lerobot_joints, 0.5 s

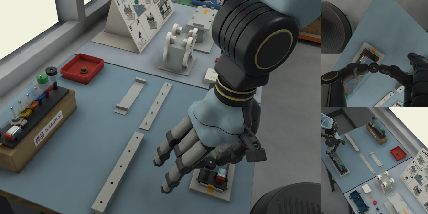R joints -7 25 21 120 -15 37 10, 555 233 67, 0 0 -100, 87 49 0, 21, tips 0 -25 157, 30 94 177, 0 20 160, -30 94 176. Torso joints 393. Camera 595 589 502, 15 -74 -66, -96 -26 8
{"j1.pos": -7.5, "j2.pos": 25.2, "j3.pos": 21.2, "j4.pos": 120.3, "j5.pos": -15.3, "j6.pos": 36.8, "j7.pos": 9.6, "grip.pos": 14, "thumb_x.pos": 0.0, "thumb_y.pos": -24.6, "thumb_z.pos": 157.4, "index_x.pos": 30.3, "index_y.pos": 94.2, "index_z.pos": 176.7, "middle_x.pos": 0.0, "middle_y.pos": 19.9, "middle_z.pos": 160.0, "ring_x.pos": -30.3, "ring_y.pos": 94.3, "ring_z.pos": 176.3, "t1.pos": 392.8}

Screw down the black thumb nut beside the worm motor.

{"j1.pos": -7.5, "j2.pos": 25.2, "j3.pos": 21.1, "j4.pos": 120.3, "j5.pos": -15.3, "j6.pos": 36.8, "j7.pos": 9.7, "grip.pos": 23, "thumb_x.pos": 0.0, "thumb_y.pos": -30.5, "thumb_z.pos": 157.4, "index_x.pos": 30.3, "index_y.pos": 116.0, "index_z.pos": 163.8, "middle_x.pos": 0.0, "middle_y.pos": 26.9, "middle_z.pos": 160.1, "ring_x.pos": -30.3, "ring_y.pos": 113.1, "ring_z.pos": 166.4, "t1.pos": 392.8}
